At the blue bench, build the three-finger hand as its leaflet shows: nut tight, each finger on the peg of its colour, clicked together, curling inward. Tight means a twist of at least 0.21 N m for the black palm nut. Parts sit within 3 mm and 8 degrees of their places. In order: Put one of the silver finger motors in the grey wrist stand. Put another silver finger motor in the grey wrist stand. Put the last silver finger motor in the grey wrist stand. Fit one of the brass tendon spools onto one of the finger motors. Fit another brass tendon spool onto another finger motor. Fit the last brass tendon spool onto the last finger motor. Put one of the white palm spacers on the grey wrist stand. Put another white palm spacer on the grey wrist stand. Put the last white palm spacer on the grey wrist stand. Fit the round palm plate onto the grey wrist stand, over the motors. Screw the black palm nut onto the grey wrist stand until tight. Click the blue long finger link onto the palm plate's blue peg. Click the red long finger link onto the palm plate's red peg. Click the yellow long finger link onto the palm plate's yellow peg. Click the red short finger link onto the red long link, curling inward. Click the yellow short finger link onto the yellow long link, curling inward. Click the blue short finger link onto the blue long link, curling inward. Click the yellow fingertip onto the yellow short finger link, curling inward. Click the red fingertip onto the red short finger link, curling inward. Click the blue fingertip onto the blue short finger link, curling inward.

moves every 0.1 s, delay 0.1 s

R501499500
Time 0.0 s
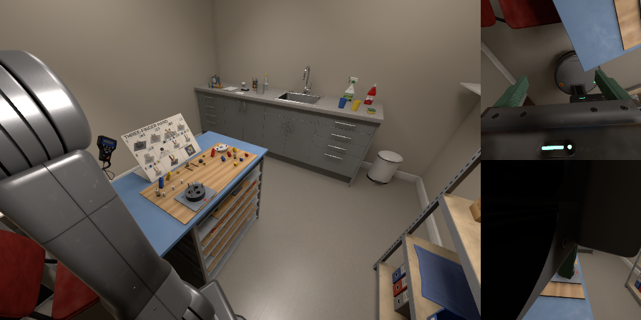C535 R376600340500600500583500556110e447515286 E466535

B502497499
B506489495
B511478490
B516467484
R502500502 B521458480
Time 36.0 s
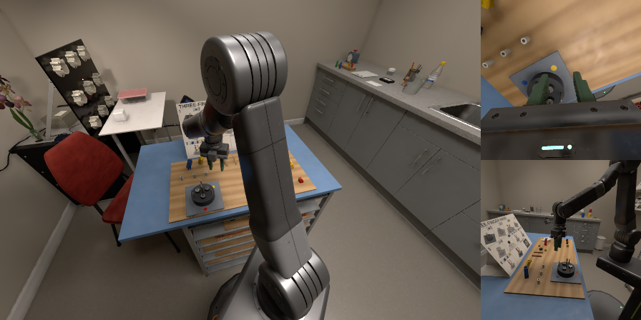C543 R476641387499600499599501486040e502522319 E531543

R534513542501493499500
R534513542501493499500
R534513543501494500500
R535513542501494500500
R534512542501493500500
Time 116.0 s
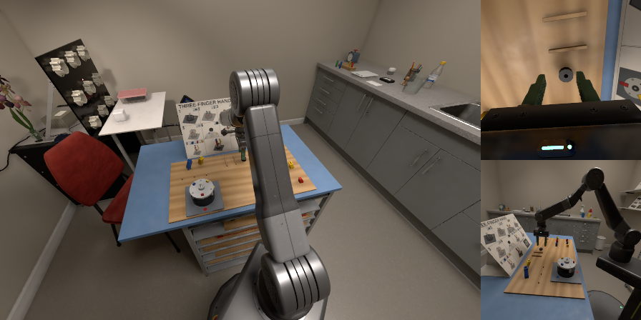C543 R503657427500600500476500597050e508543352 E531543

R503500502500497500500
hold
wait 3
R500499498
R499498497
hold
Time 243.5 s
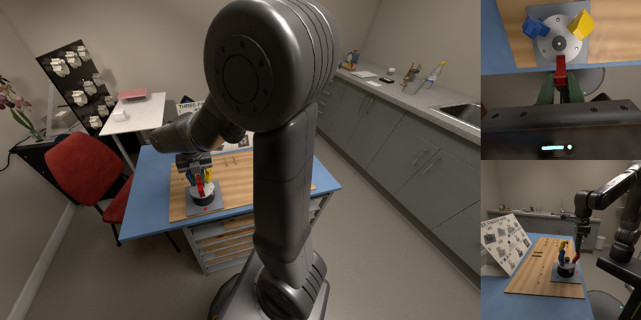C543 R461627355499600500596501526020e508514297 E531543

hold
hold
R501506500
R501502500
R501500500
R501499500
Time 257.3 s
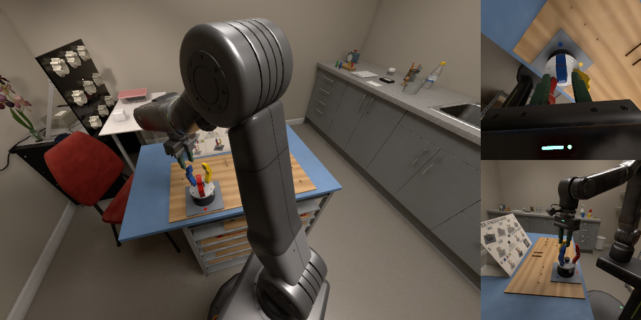C543 R449617370500600501545499589045e501517304 E531543

R507472477499500500500
R507482477
R505490483
R503496491
R502499497
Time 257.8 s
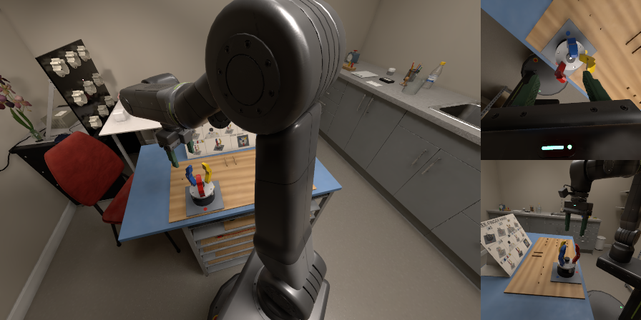C543 R451603360500600500545500589071e509513295 E531543

hold
hold
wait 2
R502499500
hold
R502500500
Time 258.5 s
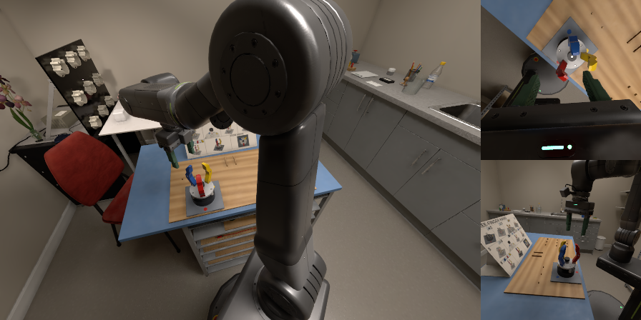C543 R452603359500600500545500589071e510513294 E531543

hold
hold
hold
hold
hold
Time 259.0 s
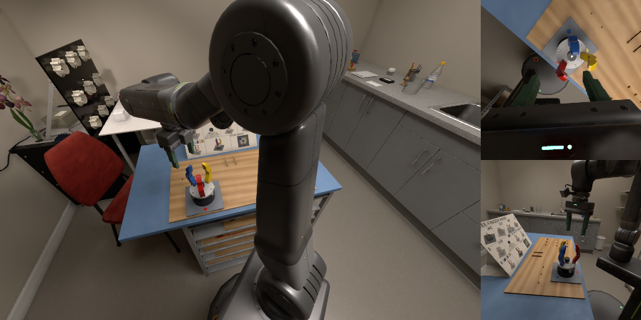C543 R452603360500600500545500589071e510513294 E531543

hold
hold
hold
hold
hold
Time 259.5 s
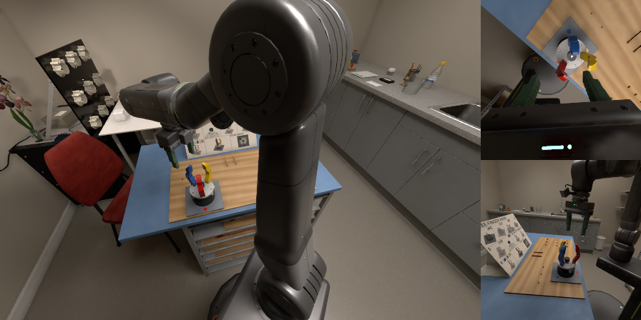C543 R452603360500600500545500589071e510513294 E531543

done
